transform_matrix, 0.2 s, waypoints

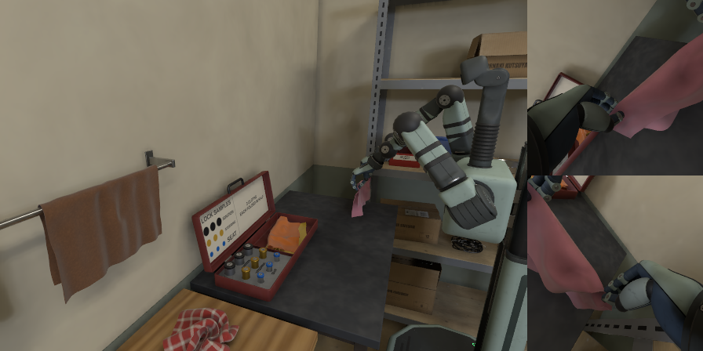R 463 -252 156, 1 1 -100, 100 10 1, 0, tips 13 28 104, 17 41 105, 4 40 105, -11 38 102. L 451 -74 156, 1 1 -100, -100 -10 -1, 0, tips 14 -41 101, 18 -53 105, 4 -50 105, -11 -47 102. Base. Camera 158 1208 616, 49 -82 -30, -86 -51 -2
right matrix: -0.098 0.995 0.008 0.463 0.995 0.098 0.008 -0.252 0.008 0.009 -1.000 0.156; gripper: 0.000; thumb: 0.013 0.028 0.104; index: 0.017 0.041 0.105; middle: 0.004 0.040 0.105; ring: -0.011 0.038 0.102
left matrix: 0.095 -0.995 0.009 0.451 -0.995 -0.095 0.010 -0.074 -0.009 -0.010 -1.000 0.156; gripper: 0.000; thumb: 0.014 -0.041 0.101; index: 0.018 -0.053 0.105; middle: 0.004 -0.050 0.105; ring: -0.011 -0.047 0.102
base: 0.000 0.000 0.000

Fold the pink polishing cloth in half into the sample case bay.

right matrix: -0.098 0.995 0.010 0.463 0.995 0.098 0.006 -0.254 0.005 0.011 -1.000 0.156; thumb: 0.015 0.051 0.095; index: 0.016 0.027 0.098; middle: 0.004 0.034 0.102; ring: -0.011 0.039 0.102
left matrix: 0.096 -0.995 0.000 0.451 -0.995 -0.096 0.002 -0.076 -0.002 0.000 -1.000 0.156; gripper: 0.001; thumb: 0.015 -0.050 0.096; index: 0.017 -0.042 0.101; middle: 0.003 -0.045 0.102; ring: -0.011 -0.048 0.102
base: 0.000 0.012 0.005
